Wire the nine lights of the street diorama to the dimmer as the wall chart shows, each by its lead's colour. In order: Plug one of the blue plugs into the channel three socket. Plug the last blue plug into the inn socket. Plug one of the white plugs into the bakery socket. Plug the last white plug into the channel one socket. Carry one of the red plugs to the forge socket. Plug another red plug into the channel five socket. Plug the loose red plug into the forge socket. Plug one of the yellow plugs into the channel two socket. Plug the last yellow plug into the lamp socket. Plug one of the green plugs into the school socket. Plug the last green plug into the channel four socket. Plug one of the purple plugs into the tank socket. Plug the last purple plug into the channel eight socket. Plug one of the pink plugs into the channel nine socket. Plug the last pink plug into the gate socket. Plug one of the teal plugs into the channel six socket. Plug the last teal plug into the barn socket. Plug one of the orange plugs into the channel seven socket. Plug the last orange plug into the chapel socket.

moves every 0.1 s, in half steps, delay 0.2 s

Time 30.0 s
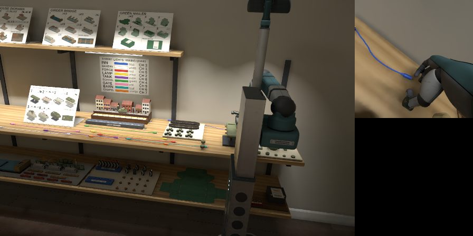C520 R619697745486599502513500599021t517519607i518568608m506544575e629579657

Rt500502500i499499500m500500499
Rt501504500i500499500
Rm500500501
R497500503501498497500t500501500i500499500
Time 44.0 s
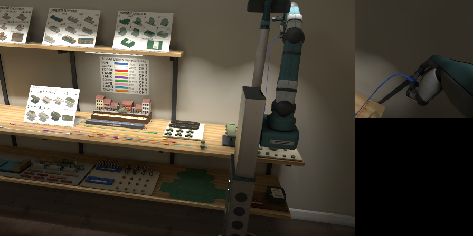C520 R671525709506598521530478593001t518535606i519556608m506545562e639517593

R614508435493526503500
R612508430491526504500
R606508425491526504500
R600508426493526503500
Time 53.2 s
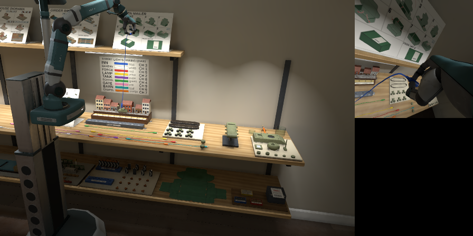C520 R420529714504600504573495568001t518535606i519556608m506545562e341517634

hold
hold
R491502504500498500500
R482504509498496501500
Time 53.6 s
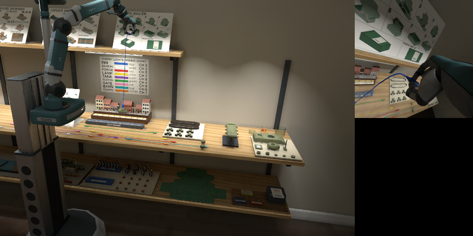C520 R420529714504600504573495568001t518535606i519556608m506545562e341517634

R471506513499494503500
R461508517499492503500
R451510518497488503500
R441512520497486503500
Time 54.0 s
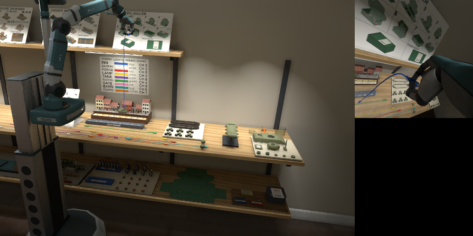C520 R415531716503600503570496571001t518535606i519556608m506545562e339516634

R434514523497486503500
R426516524497484503500
R413518524495482504500
R402520524494480507500
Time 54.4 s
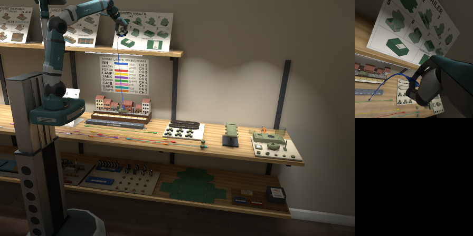C520 R401534720501600500562499579001t518535606i519556608m506545562e335516631

R393524523494476507500
R384526520493474505500
R378528516491472505500
R374530511491472505500
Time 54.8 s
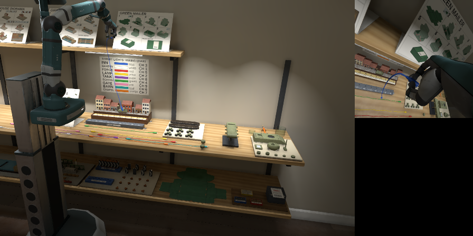C520 R380539724498600495548505588001t518535606i519556608m506545562e330515626

R372534505491472505500
R373538498491472505500
R385548494491474504500
R397560494493476503500
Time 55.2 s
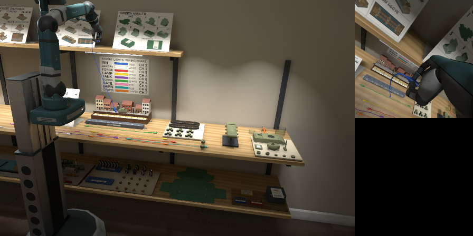C520 R355546725497599488528512595001t518535606i519556608m506545562e327515620

R416570493494480502500
R433576493494486502500
R450578491494490502500
R463578492496492501500
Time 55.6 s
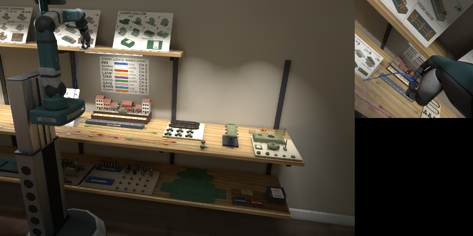C520 R337563722498598482513518598001t518535606i519556608m506545562e326515616

R482578496
R501582497501502502500
R526586501503508501500
R546592504504512500500
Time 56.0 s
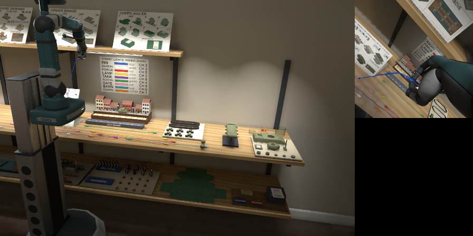C520 R335578721498598481511519598001t518535606i519556608m506545562e327515615

R563592504504516500500
R579588505506520498500
R592582506507524497500
R600578505507526497500
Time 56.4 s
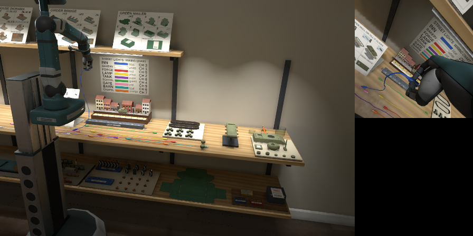C520 R349599723496599485524516596001t518535606i519556608m506545562e327515620

R608572502507526497500
R613568500509526495500
R618566494509524495500
R620564489508524493500
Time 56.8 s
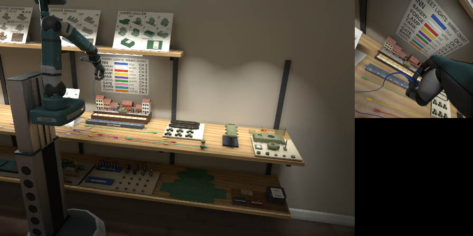C520 R367613724495599490540511591001t518535606i519556608m506545562e331515630

R618562484506524493500
R618562479506522493500
R617564476505520492500
R615566472505520492500
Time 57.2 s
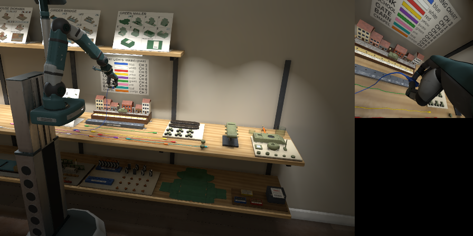C520 R390627722497600495555506583001t518535606i519556608m506545562e340518641

R612568469505518492500
R610570468503514490500
R605574467500510489500
R601580469498508488500
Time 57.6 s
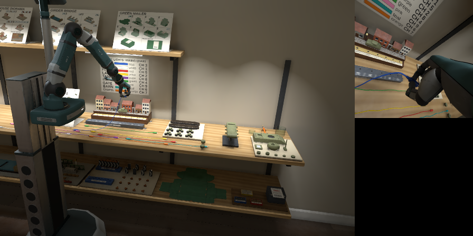C520 R413641717502600498566500575001t518535606i519556608m506545562e354524650

R594586471496504489500
R590590473493500488500
R586592474493498488500
R582594474493496488500
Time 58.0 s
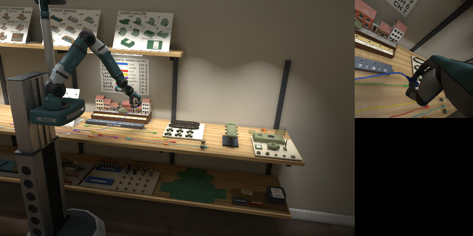C520 R432659712509599494568498574001t518535606i519556608m506545562e371536657

R576594476491494488500
R570592476491494488500
R559588480492494490500
R549582484493494492500
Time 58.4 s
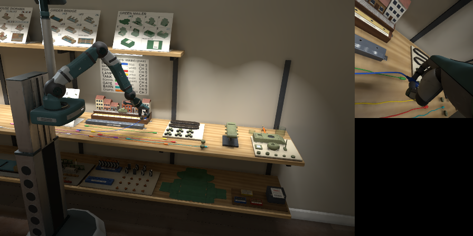C520 R448679707517598489565498576001t518535606i519556608m506545562e385552662

R541570489493494492500
R537560490493494494500
R531552493493494494500
R525550493494494496500
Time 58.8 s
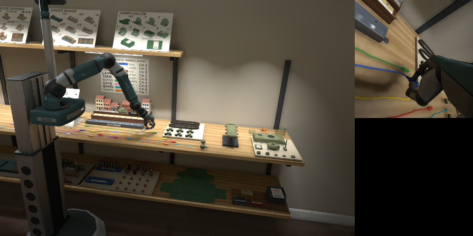C520 R457695704522596484562499579001t518535606i519556608m506545562e394567664

R521546492496496495500
R516540492
R511524494
hold
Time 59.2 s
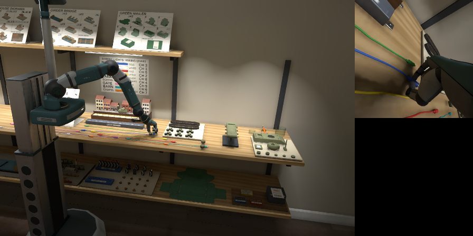C520 R462704703525595482559500581001t518535606i519556608m506545562e397577664

R499502498500500500500
hold
R500500500
hold
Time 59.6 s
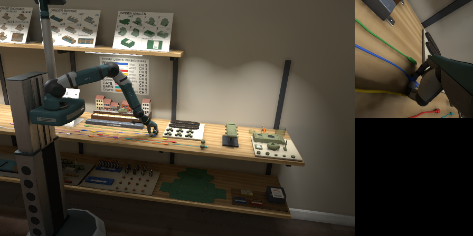C520 R463705702525595482559500580001t518535606i519556608m506545562e398577664

hold
hold
R500500500
hold
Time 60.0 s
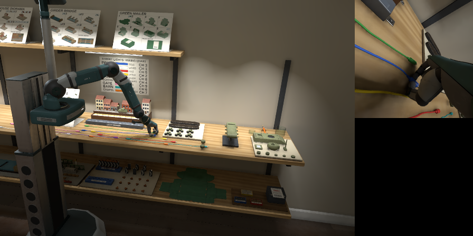C520 R462705703525595482559500580001t518535606i519556608m506545562e398577664

hold
hold
hold
R501502497495492493500t500505498i501494497
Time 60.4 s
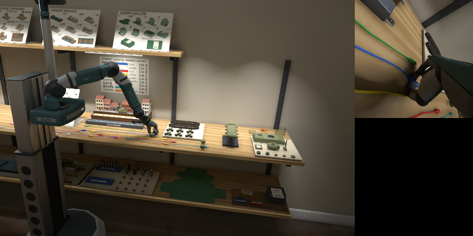C520 R462705703525595482559500580001t518535606i519556608m506545562e398577664

R499504498493484486500t500501500i500499500
R499506498488476479500t500498500i500502500
R499506498484470474500t500496501i500503499
R498502501482468470500t500497501
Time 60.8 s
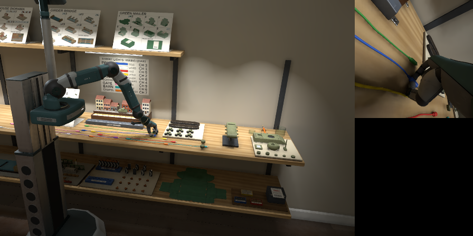C520 R463705702535591480550499586002t518534607i518557608m506545562e397578665

R498502501482468468500t500498500i500501500
R498504501486474473500
R499504498489482481500t500505500i500496501m500498512
R499502498493490488500
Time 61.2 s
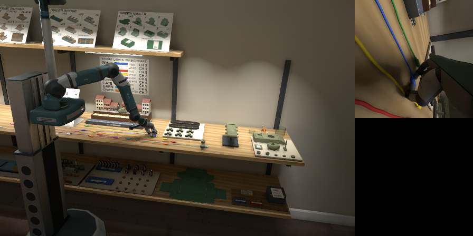C520 R463705703558579480531502595005t518531606i519559607m506545562e397580666

Rt500503500i500498500
R500504500t500501499i500499499
Rt501503497i501497497m500501498
Rt501504497i501496497m500500497
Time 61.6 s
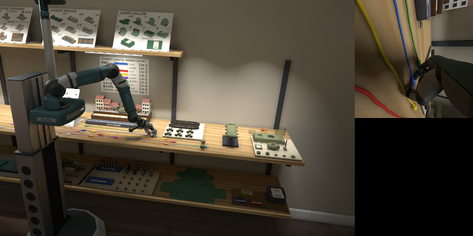C520 R463704703563575480526503596002t517533607i518557608m506543574e397580666

R500502500499498496500m500500497
R499502498494488479500t501505497i501495498m500500497
R497502499490478461500t501505498m500500497
R497502499493484469500m500500497
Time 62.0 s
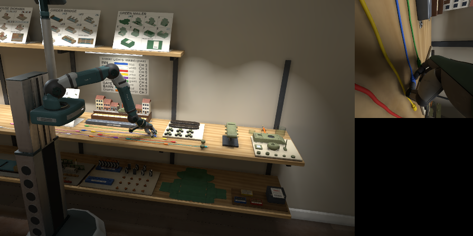C520 R464704703568571482523503597001t518534606i519557607m506543570e397581666

Rm500500497
hold
R500502500m500500497
Rt501506497i501493497m500500497
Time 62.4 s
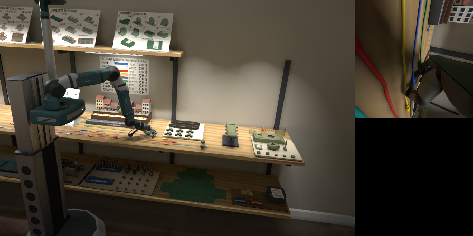C520 R464704703578560485516504599001t518534606i519557607m506544567e398584667

Rt501509496i501491496
R500500500m500501498
R500488500t501510495i502490495
R500472500t501509496i502492496
R493452509505502502500t501506497i501495498m500501499
